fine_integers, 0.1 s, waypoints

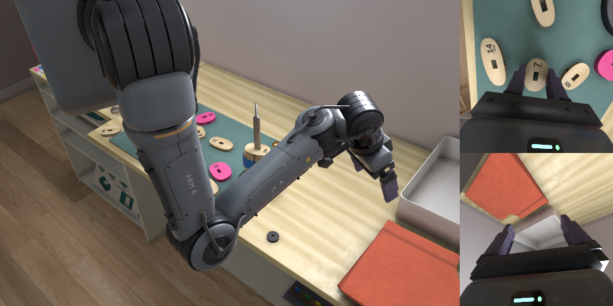R 469 -215 287, 34 0 -94, 0 100 0, 94. L 175 417 47, -11 22 -97, 89 46 0, 42. Base. Camera -22 -716 948, 24 72 -65, 93 -37 -7
46892,-21471,28695,32,27926,-20,9400,17459,41726,4732,-15134,-25029,-1876,4217,0,0,0

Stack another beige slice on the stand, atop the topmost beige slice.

46929,-21475,28643,32,27927,-29,9400,18575,40102,8525,-17577,-23535,-2176,3250,-8,-52,-6
